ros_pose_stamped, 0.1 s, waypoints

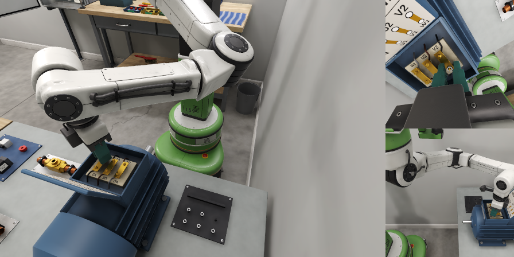R 736 74 259, 0 0 -100, -34 -94 0, 16. Base. Camera 928 402 664, -64 -27 -71, -39 92 0
pose: {position: {x: 0.7363, y: 0.0744, z: 0.2595}, orientation: {x: 0.985, y: -0.175, z: -0.001, w: 0.000}}
gripper: {position: 0.0162}
base: {forward: 0.0000, left: 0.0000, turn_left: 0.000}

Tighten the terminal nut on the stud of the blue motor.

pose: {position: {x: 0.7371, y: 0.0748, z: 0.2601}, orientation: {x: 0.955, y: 0.297, z: -0.001, w: 0.000}}
base: {forward: 0.0000, left: -0.0003, turn_left: 0.000}
